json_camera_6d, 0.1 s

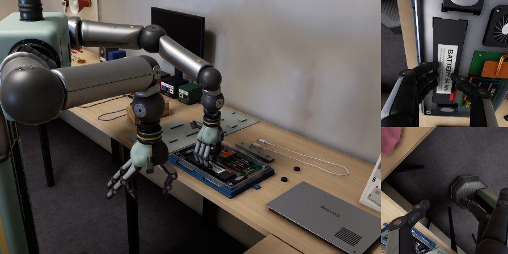R -101 163 1003, -2 91 41, -99 5 -16, 59, tips 0 -39 145, 23 102 129, 0 38 146, -23 103 129. L 70 122 1414, -2 91 42, 74 -27 62, 23, tips 0 21 145, 23 -19 147, 0 -19 147, -23 -19 147. Base. Camera 1532, 2 -91 -42
{"right": {"position": [-0.101, 0.163, 1.003], "rotation": [0.170, 0.411, -0.896, -0.985, 0.050, -0.165], "gripper": 0.059, "thumb": [0.000, -0.039, 0.145], "index": [0.023, 0.102, 0.129], "middle": [0.000, 0.038, 0.146], "ring": [-0.023, 0.103, 0.129]}, "left": {"position": [0.070, 0.122, 1.414], "rotation": [-0.673, -0.323, 0.665, 0.739, -0.271, 0.617], "gripper": 0.023, "thumb": [0.000, 0.021, 0.145], "index": [0.023, -0.019, 0.147], "middle": [0.000, -0.019, 0.147], "ring": [-0.023, -0.019, 0.147]}, "base": [0.000, 0.000, 0.000]}

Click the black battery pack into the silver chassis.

{"right": {"position": [-0.100, 0.163, 1.003], "rotation": [0.170, 0.411, -0.896, -0.985, 0.050, -0.164], "gripper": 0.061, "thumb": [0.000, -0.040, 0.145], "index": [0.023, 0.102, 0.129], "middle": [0.000, 0.038, 0.146], "ring": [-0.023, 0.102, 0.129]}, "left": {"position": [0.070, 0.118, 1.413], "rotation": [-0.674, -0.322, 0.665, 0.738, -0.277, 0.615], "gripper": 0.028, "thumb": [0.000, 0.024, 0.146], "index": [0.023, -0.022, 0.149], "middle": [0.000, -0.022, 0.148], "ring": [-0.023, -0.021, 0.147]}, "base": [0.000, 0.000, 0.000]}
